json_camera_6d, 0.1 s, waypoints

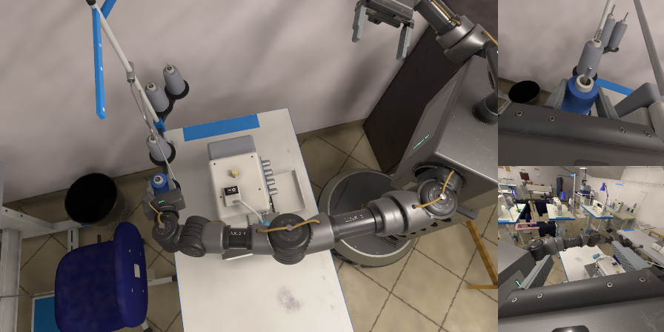R 294 -273 726, -22 97 -12, -93 -24 -26, 110. L -274 49 994, -32 -64 70, 94 -33 12, 50. Camera 1205, -1 -36 -93
{"right": {"position": [0.294, -0.273, 0.726], "rotation": [0.284, -0.057, -0.957, -0.933, -0.244, -0.263], "gripper": 0.110}, "left": {"position": [-0.274, 0.049, 0.994], "rotation": [-0.156, -0.695, -0.702, 0.935, -0.332, 0.122], "gripper": 0.050}}

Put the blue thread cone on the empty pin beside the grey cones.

{"right": {"position": [0.291, -0.254, 0.752], "rotation": [0.284, -0.057, -0.957, -0.933, -0.244, -0.263], "gripper": 0.073}, "left": {"position": [-0.275, 0.049, 0.993], "rotation": [-0.158, -0.694, -0.703, 0.932, -0.339, 0.125], "gripper": 0.070}}
